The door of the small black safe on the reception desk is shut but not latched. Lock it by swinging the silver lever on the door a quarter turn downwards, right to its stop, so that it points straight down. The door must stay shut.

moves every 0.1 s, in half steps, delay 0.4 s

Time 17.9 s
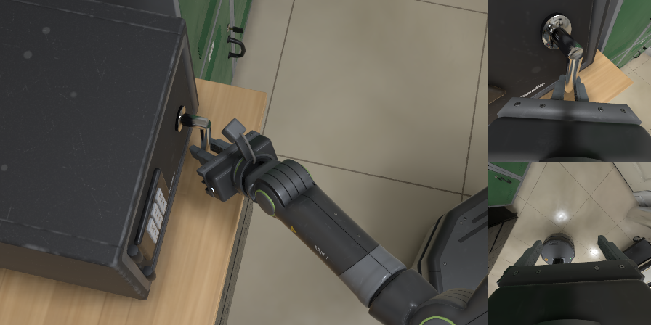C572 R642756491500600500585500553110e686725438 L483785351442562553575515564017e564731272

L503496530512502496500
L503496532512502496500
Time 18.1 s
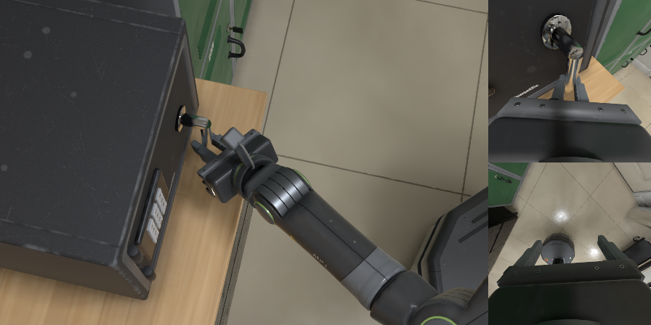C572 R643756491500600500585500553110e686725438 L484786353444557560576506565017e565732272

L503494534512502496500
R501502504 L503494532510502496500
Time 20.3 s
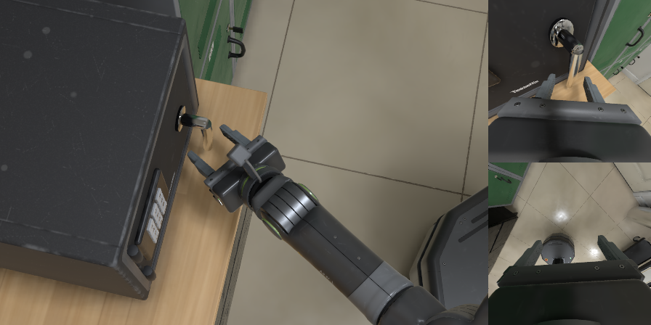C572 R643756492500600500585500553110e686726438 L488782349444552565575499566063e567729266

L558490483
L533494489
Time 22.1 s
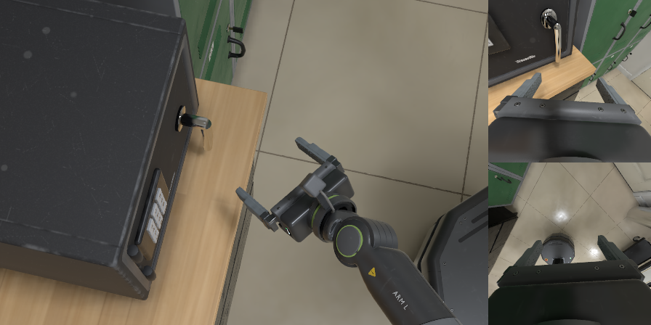C572 R642756491500600500585500553110e686725438 L511775338444551565575498566110e577716246

hold
hold
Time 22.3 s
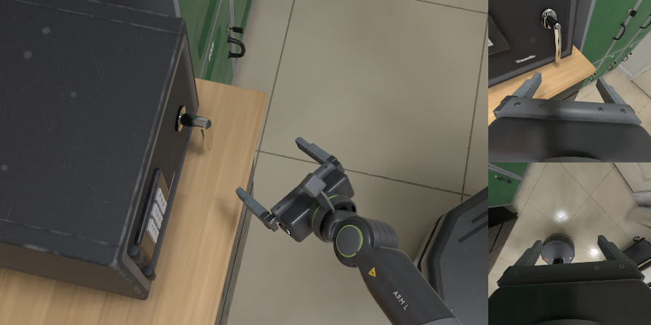C572 R642756491500600500585500553110e686725438 L511775338444551565575498566110e577716246

hold
hold
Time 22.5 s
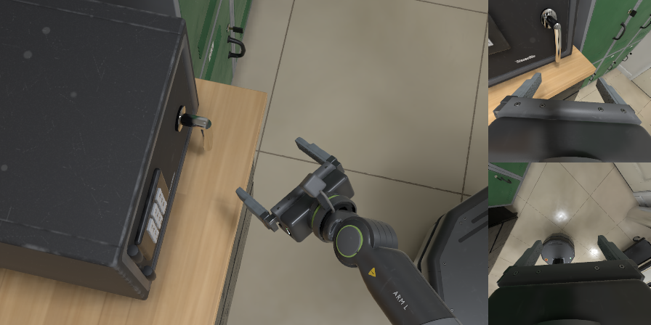C572 R642756491500600500585500553110e686725438 L511776338444551565575498566110e577716246

hold
hold
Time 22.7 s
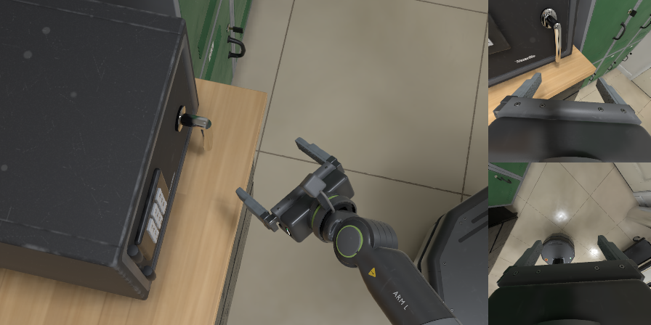C572 R642756491500600500585500553110e686725438 L511776338444551565575498566110e577716246

hold
hold
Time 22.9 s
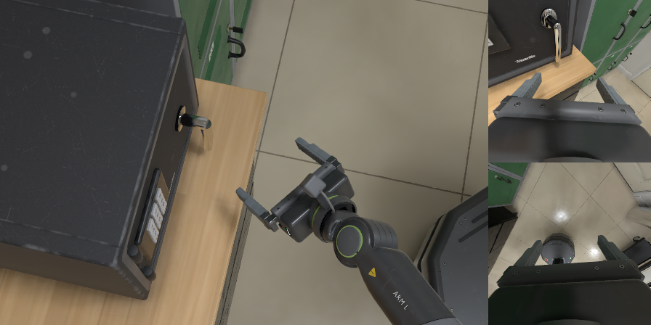C572 R642756491500600500585500553110e686725438 L511776338444551565575498566110e577716246

hold
hold
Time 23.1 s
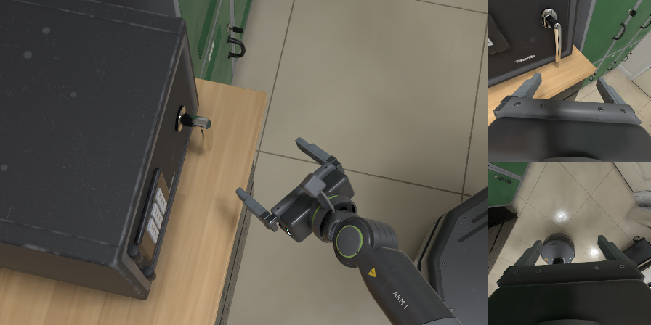C572 R642756491500600500585500553110e686725438 L511776338444551565575498566110e577716246

done
